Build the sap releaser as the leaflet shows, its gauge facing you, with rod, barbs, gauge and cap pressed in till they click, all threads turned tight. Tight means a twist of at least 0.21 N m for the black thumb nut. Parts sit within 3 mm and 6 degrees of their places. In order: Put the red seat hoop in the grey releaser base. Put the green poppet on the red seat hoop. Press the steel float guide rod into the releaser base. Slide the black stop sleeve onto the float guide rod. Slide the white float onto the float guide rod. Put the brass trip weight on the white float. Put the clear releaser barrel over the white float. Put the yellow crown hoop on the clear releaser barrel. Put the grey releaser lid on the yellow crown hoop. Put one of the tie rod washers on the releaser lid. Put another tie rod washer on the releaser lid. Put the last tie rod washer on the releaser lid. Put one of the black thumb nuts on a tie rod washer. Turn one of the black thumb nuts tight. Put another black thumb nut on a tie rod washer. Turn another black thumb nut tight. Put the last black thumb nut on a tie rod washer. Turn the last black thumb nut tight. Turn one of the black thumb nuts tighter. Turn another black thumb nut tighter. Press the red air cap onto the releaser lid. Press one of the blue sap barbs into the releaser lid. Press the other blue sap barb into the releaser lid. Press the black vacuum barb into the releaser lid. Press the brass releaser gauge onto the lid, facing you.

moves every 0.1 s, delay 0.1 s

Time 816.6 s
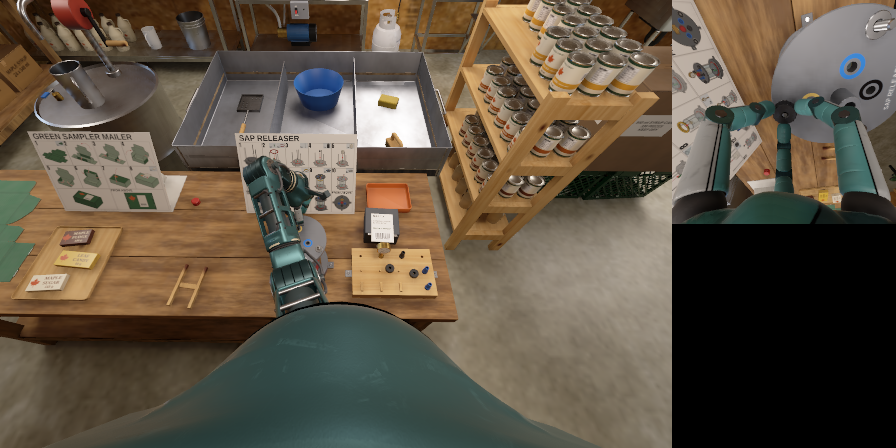C557 R471673372500600500431500428027t500479650i520512652m482510652e481628298 E501557

R500480500t500496501i503501500m495503500
R500483500t500494502i504503501m493504501
R500488500t500494502
R500494500t500496501
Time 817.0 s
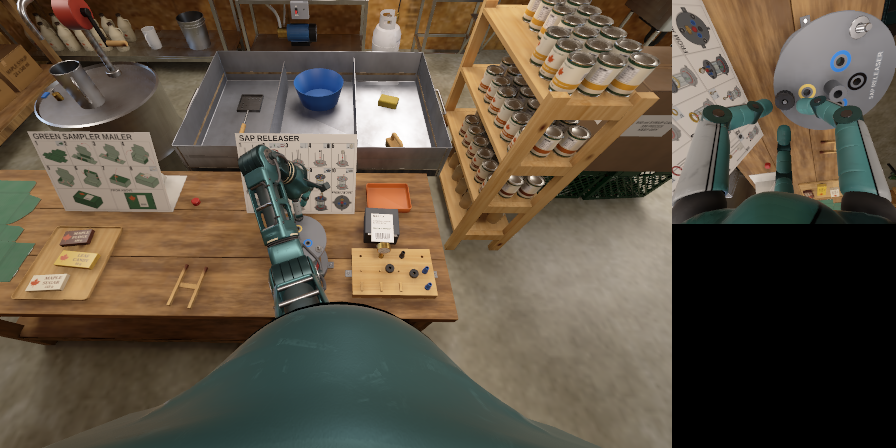C557 R471666372500600500431500428036t500475652i523513652m477513652e481627300 E501557

Ri502501500
Rt500498500
hold
B500500501
B501500507
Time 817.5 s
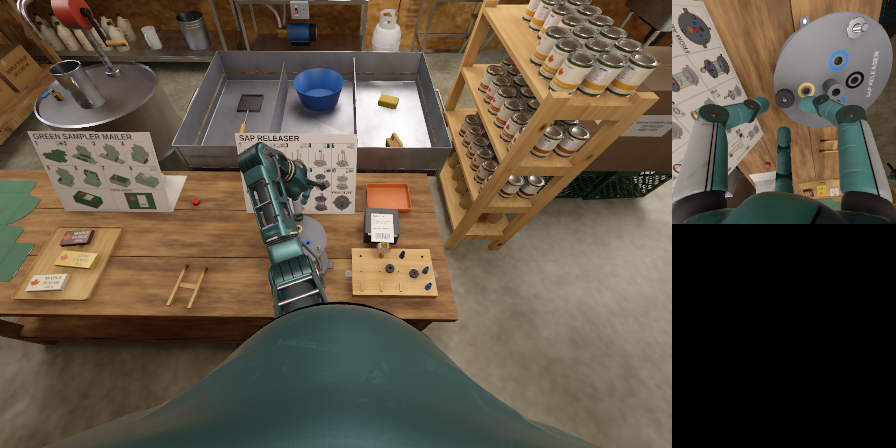C557 R471665372500600500431500428041t500471652i525515652m475514652e481627300 E501557

B502500518
R499500500 B503500533
R498500500 B504500546
B505500557
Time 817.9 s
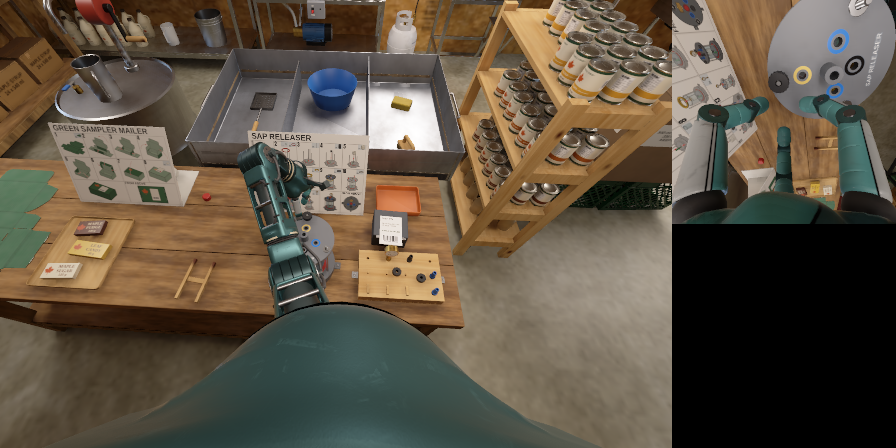C557 R471665372500600500431499428041t500471652i525515652m475514652e482627300 E501557

B506500566
R499500500 B507500572
B508500576
B508500579
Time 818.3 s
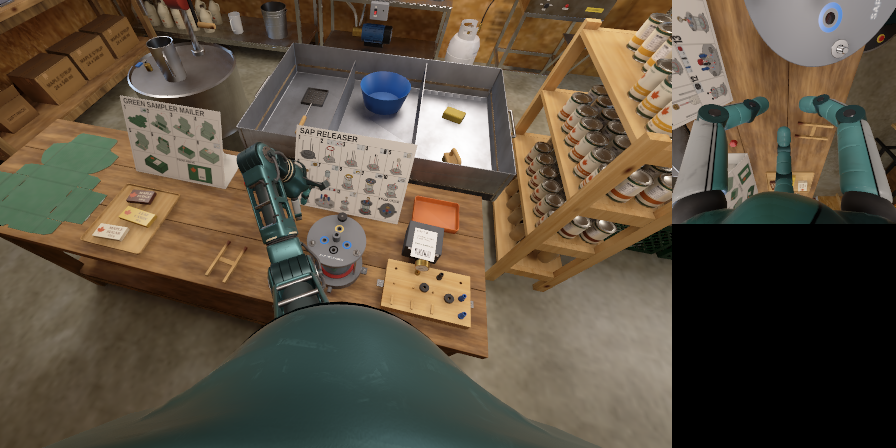C557 R471665372500600500431500428041t500471652i525515652m475514652e482626300 E501557

B508500579
B508500576
B507500570
B506500561
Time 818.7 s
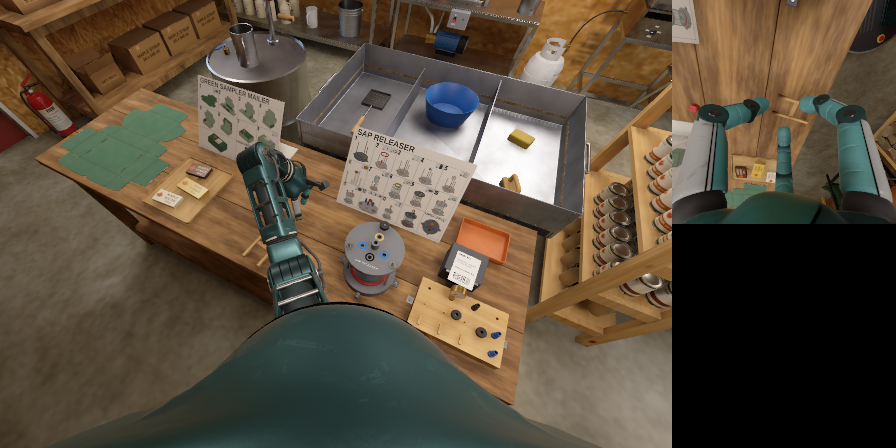C557 R471665372500600500431500428041t500471652i525515652m475514652e482626300 E501557

B506500550
B505500538
B503500526
R502500500 B501500512
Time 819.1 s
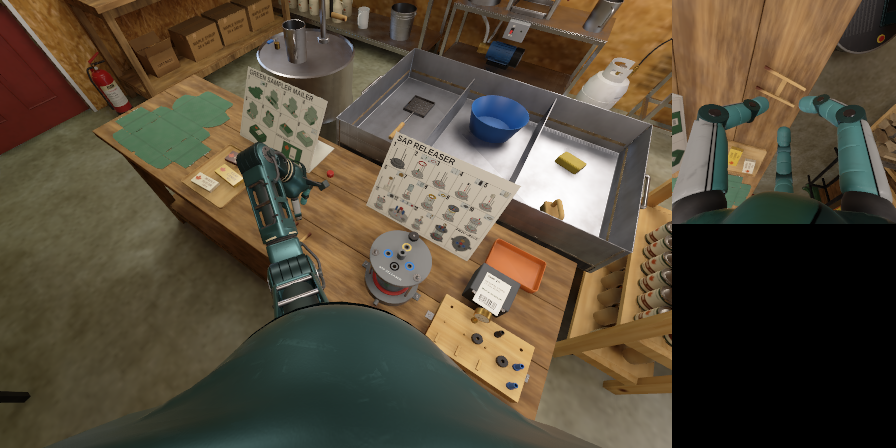C557 R471665372500600500431500428041t500471652i525515652m475514652e481626300 E501557

B493500504
B478500506
R500498497 B462500510
B452500511
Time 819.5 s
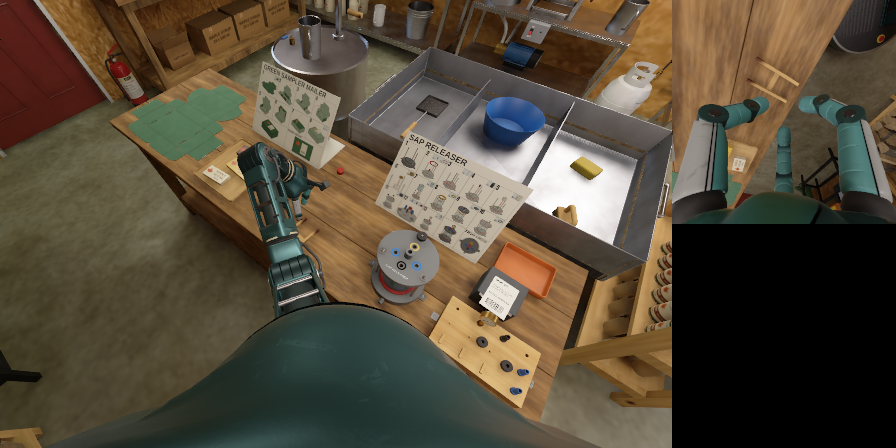C558 R471666370500600499431499428041t500471652i525515652m475514652e481626299 E501557

B448500514
B452500515
B462500512
B478501506
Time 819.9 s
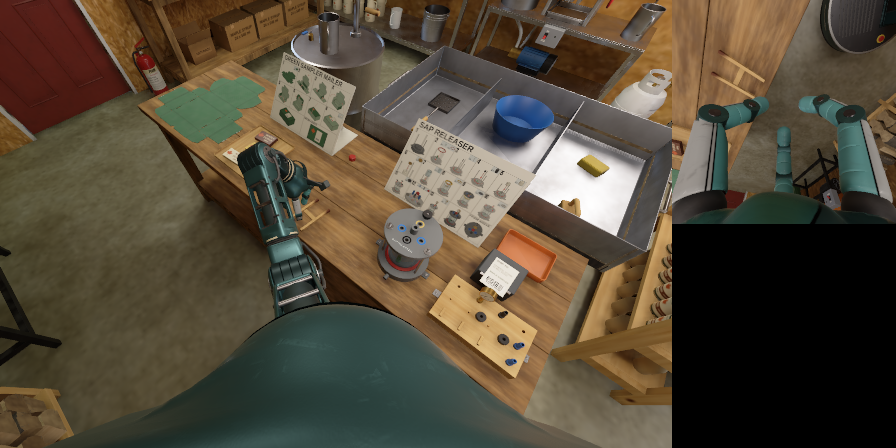C557 R471664373500600500431500428041t500471652i525515652m475514652e481627305 E501557

hold
hold
hold
hold
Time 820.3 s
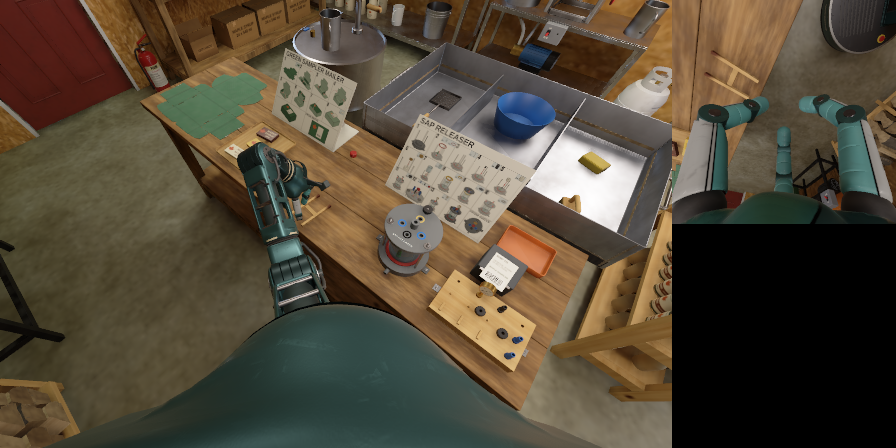C557 R471665371500600500431500428042t500471652i525515652m475514652e480627299 E501557

hold
hold
hold
hold
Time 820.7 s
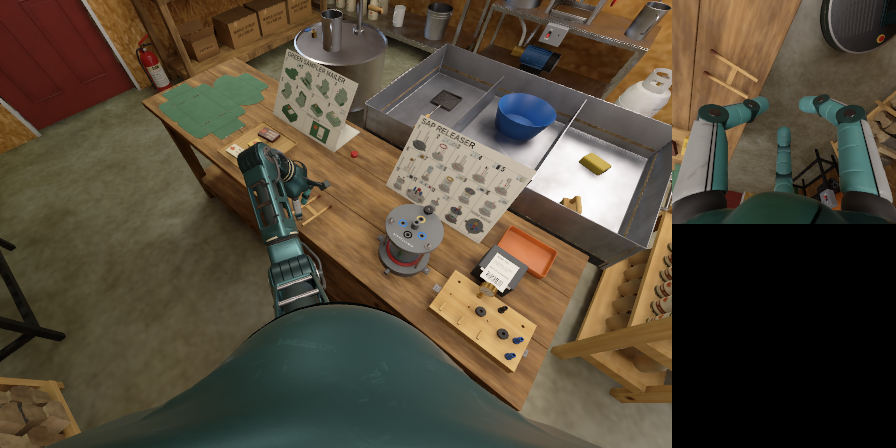C557 R471664372500600500431500428041t500471652i525515652m475514652e481627301 E501557

hold
hold
R510501494500501500500 B500500500
R521503488500503500500
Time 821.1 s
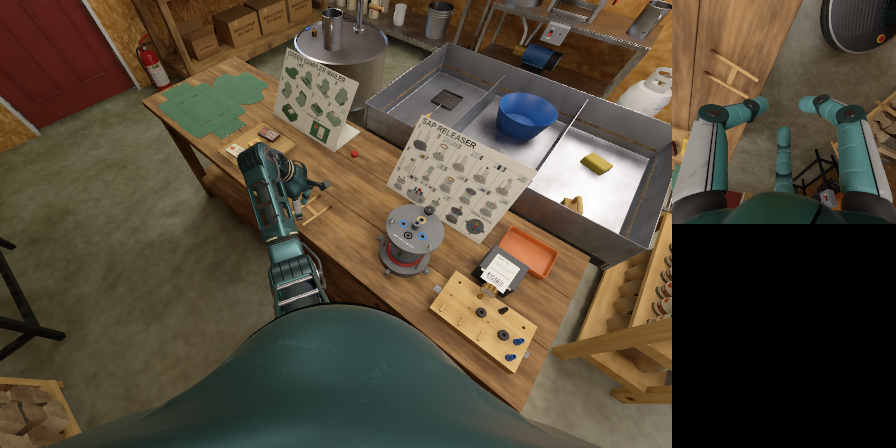C557 R472665371500600500431500428042t500471652i525515652m475514652e481627300 E501557

R533505482500504500500
R543507479500505500500
R550509476500506500500
R554510473500506500500
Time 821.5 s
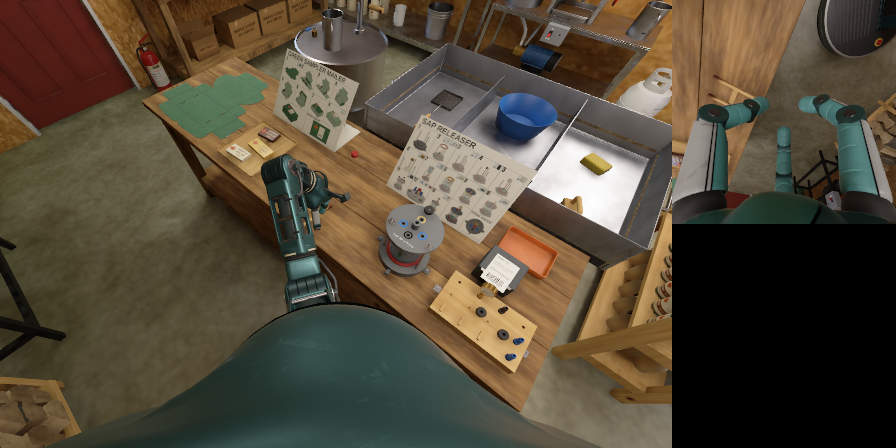C557 R487667364500600500426500433042t500471652i525515652m475514652e488633294 E501557

R555510471499507500500
R555509471499507499500
R556509472500507499500
R556510472500506499500
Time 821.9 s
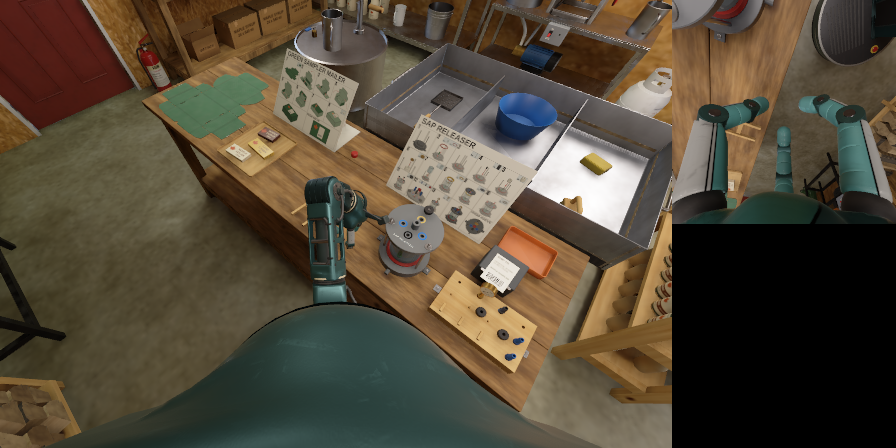C557 R511671351500600500420500440042t500471652i525515652m475514652e498640283 E501557

R555510472499506499500
R555510472499507500500
R556510472500507500500
R555510472500507499500
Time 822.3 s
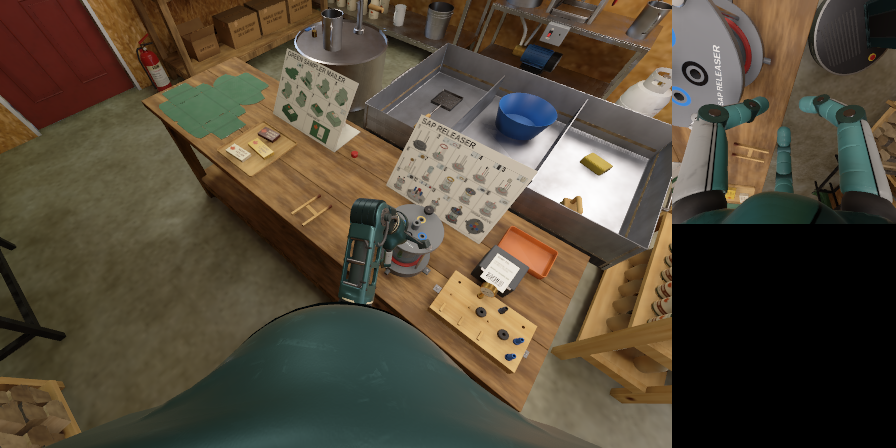C557 R535676339499600500414499449042t500471652i525515652m475514652e505644273 E501557

R554511472500507499500
R554513472500507499500
R555515472500506499500
R555515472500506499500
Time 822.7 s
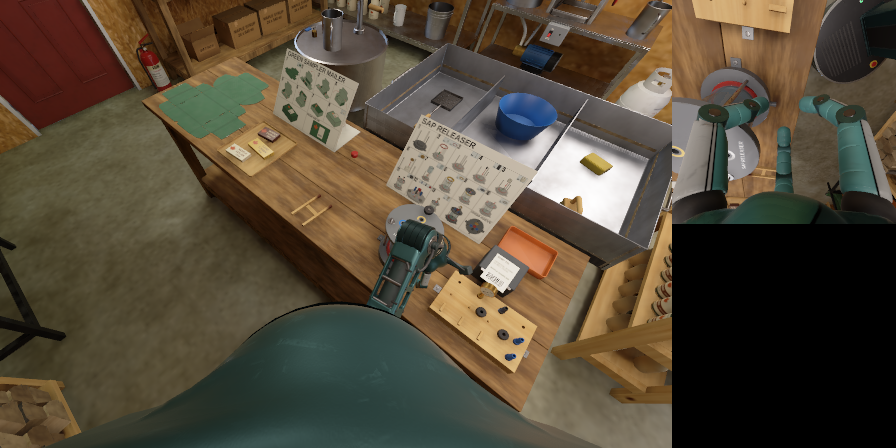C557 R559681327499600500409499458042t500471652i525515652m475514652e511645267 E501557

R554515473500507499500
R554515473500507499500
R555514473500506499500
R555514473500506499500
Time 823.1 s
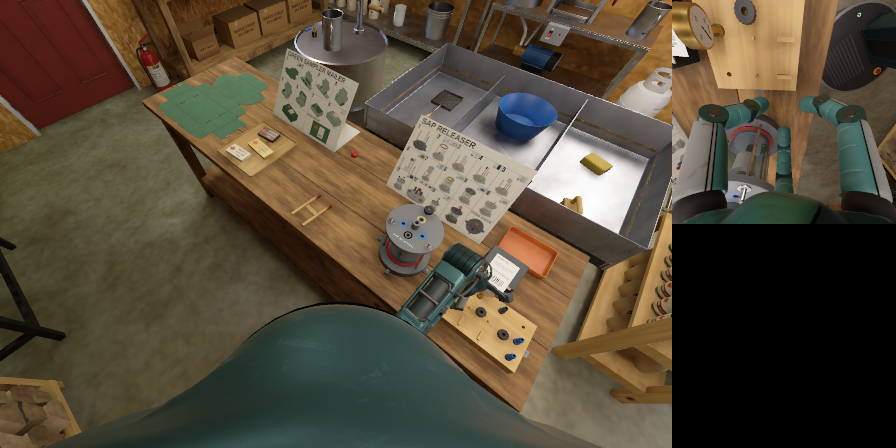C557 R582688315499600500406499467042t500471652i525515652m475514652e518644265 E501557

R555514473500507499500
R554514473500507499500
R551513475500506499500
R546513477500505499500
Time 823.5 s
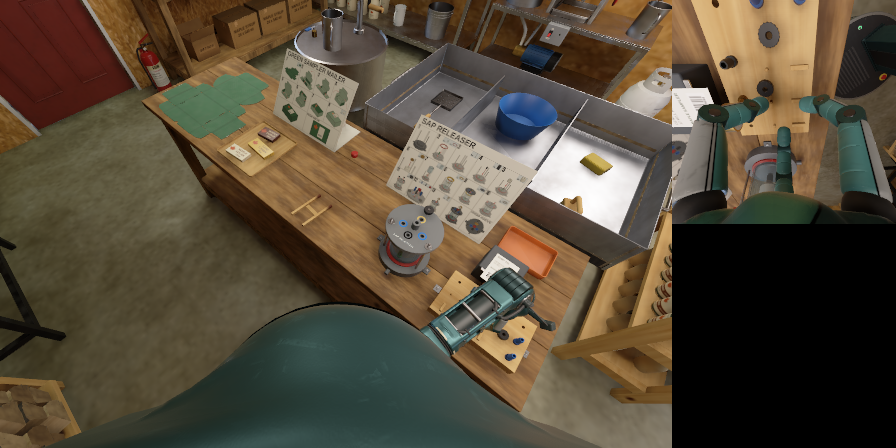C557 R606694303499600500403499476042t500471652i525515652m475514652e530640265 E501557

R537514482499504499500
R528514487500504499500
R516515493
R506514498
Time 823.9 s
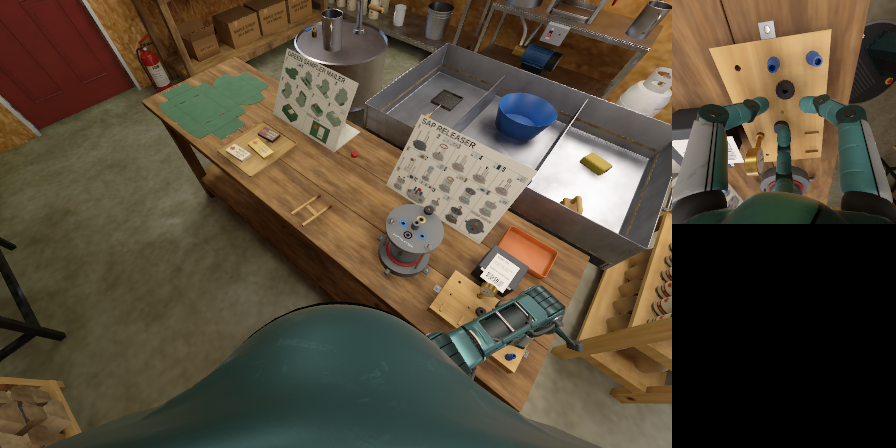C557 R620700295499600500402499483042t500471652i525515652m475514652e543634266 E501557

R501509501
hold
hold
hold
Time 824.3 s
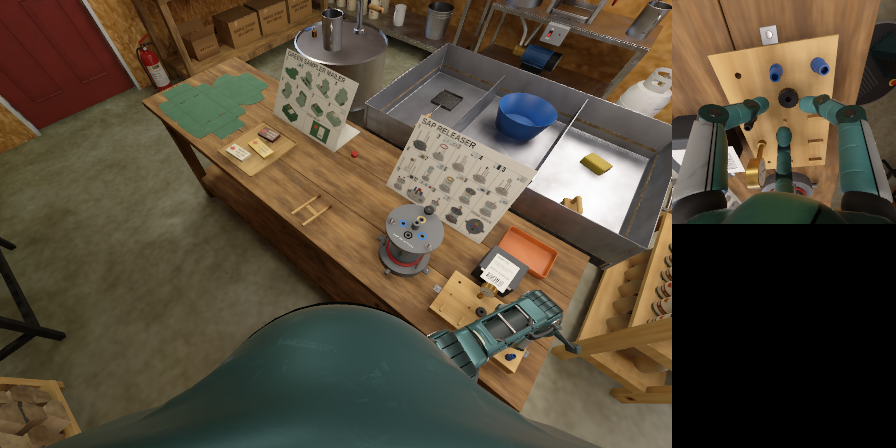C557 R621703295500600500402500483042t500471652i525515652m475514652e545633266 E501557

R499506496499501500500
R499512493
R499515494500501499500
R500515497
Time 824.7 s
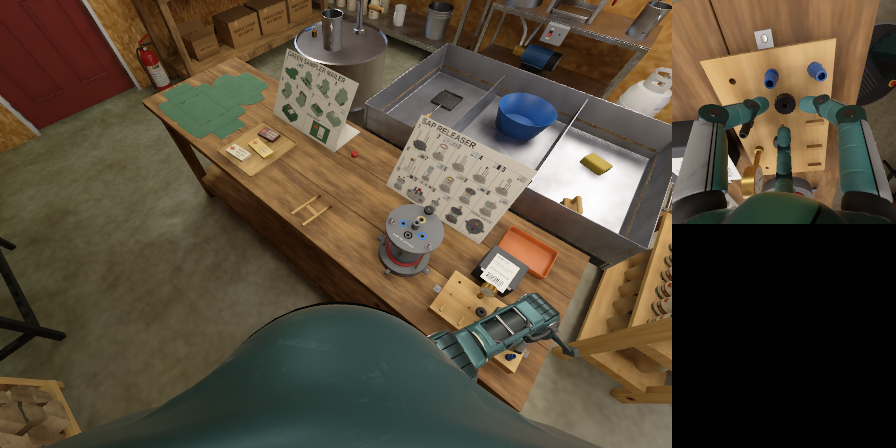C557 R621707293500600499401500484042t500471652i525515652m475514652e545633266 E501557

R500514499
R500510500
R500506500
hold
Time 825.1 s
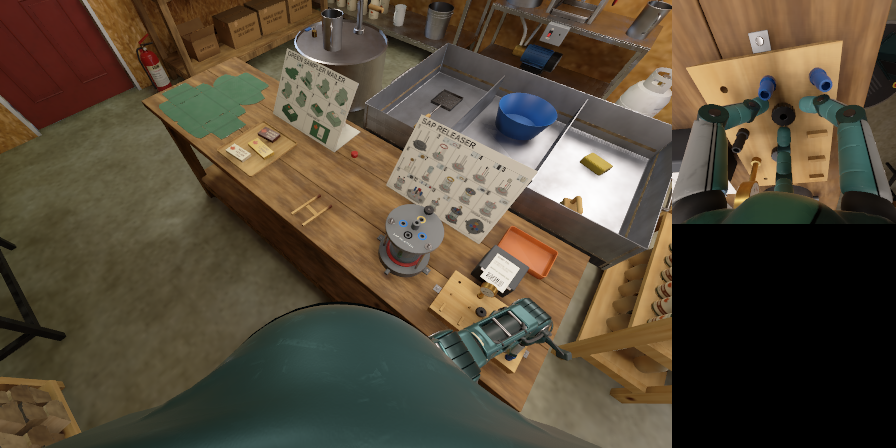C557 R621712293500600500401500484042t500471652i525515652m475514652e546632266 E501557

hold
Rt500502500i498499500m502499500
Rt500504500i496497500m504498500
Rm504497500
Rt500504500i496497500m504497500
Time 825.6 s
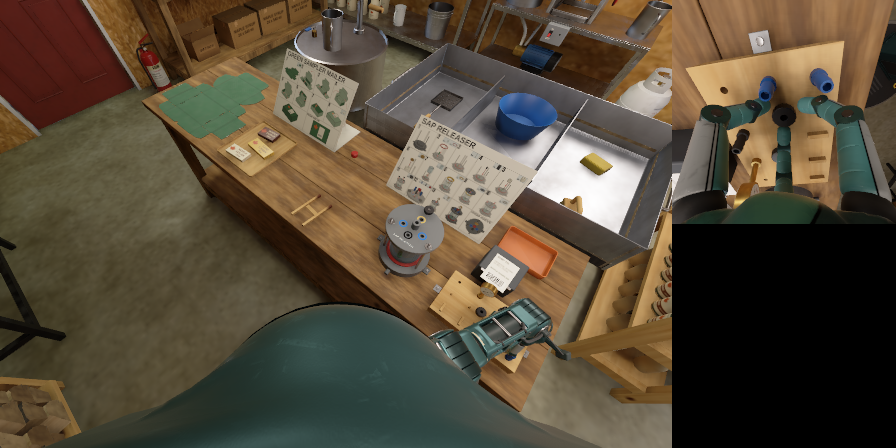C557 R621712293501600500401501484036t500474652i523513653m478513653e546632266 E501557

Rt500504500i496497500m504497500
Rt500504500i496497500m504497500
Rt500504501i495497500m505497500
Rt500504501i495497500m505497500
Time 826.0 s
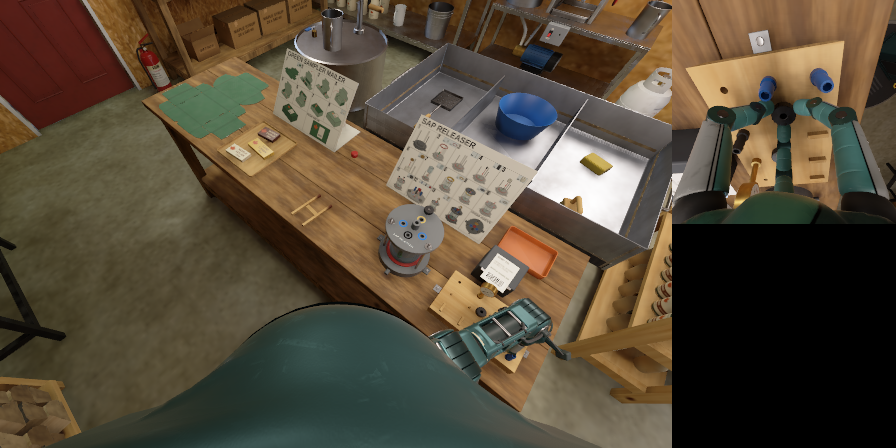C557 R621712293501600500401501484026t500478652i519511653m482510653e546632266 E501557

Rt500503499i495497498m505497498
Rt500508495i488493493m512493493
Rt500514492i481489488m519489488
Rt500516492i480489488m520489488
hold
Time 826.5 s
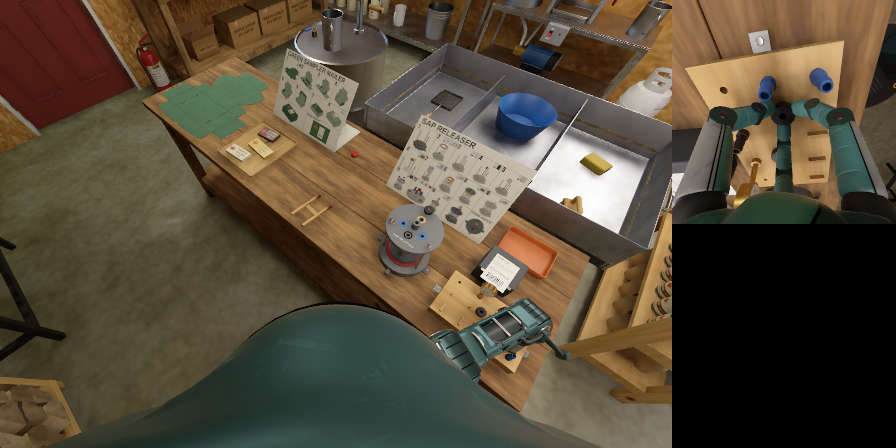C557 R621712293501600500401500484022t500479652i516509652m484509652e546632266 E501557

Rt500515493i482489489
hold
Rm518489489
hold
R500498500
R500489500
R499480501
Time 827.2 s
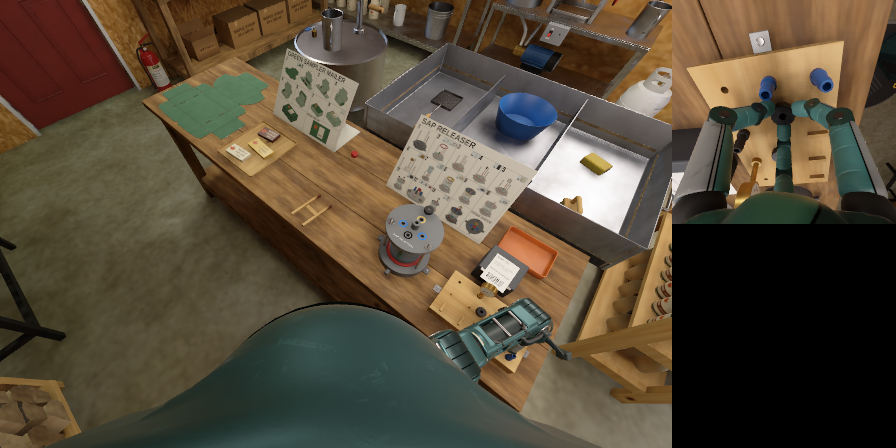C557 R621711293500600500401500484021t500479652i516509652m485509652e546632266 E501557

R497475503
R493475506500498501500
R485477514500496501500
R476480522499493500500
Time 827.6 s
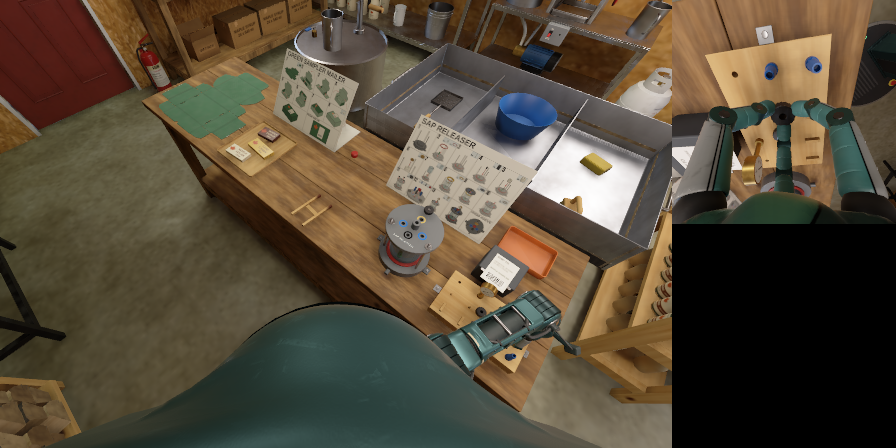C557 R619701295500600500402500482021t500479652i516509652m485509652e542635265 E501557

R469478530499491500500
R464475535500490500500
R462473537500490501500
R461473537500489501500i483489490m518488489
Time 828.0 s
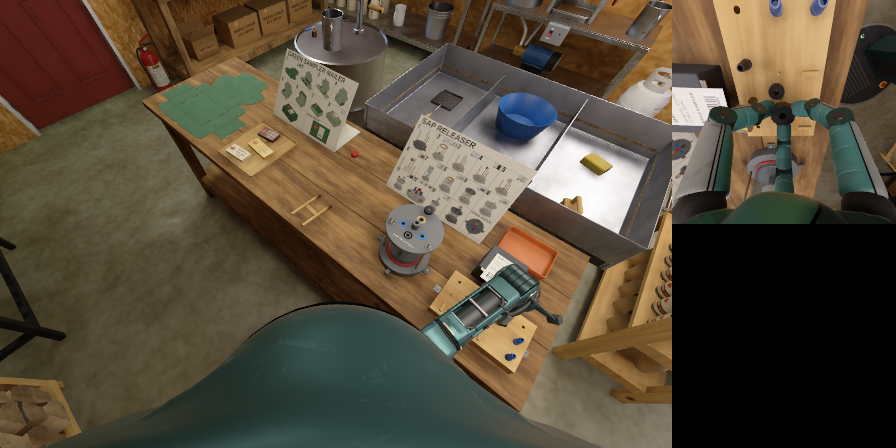C557 R605691308501600500405501469021t500479652i516509652m485509652e533639267 E501557

R461472537500489501500i483488490m518488489
R461473537500489501500i483488490m518488489
R462472538500489501500i483488490m518488489
R461473538500489501500i483488490m518488489
